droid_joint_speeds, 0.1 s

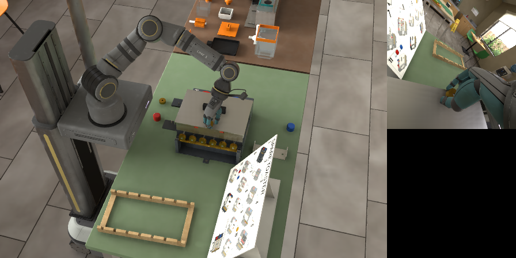R joints -56 55 -57 87 14 81 120, 466 41 167, 2 0 -100, -51 -86 -1, 11, tips 14 21 104, 15 51 104, 6 37 58. Torso joints 587. Base. Camera 729 -1027 1458, -19 61 -77, 96 27 -3

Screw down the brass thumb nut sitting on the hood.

[0.03, 0.02, 0.01, -0.04, 0.01, 0.01, -0.01, 0.62, 0.000, 0.000, 0.000, -0.004, 0.014, -0.004, 0.000, -0.003, 0.013, 0.000, -0.004, 0.004, 0.01]
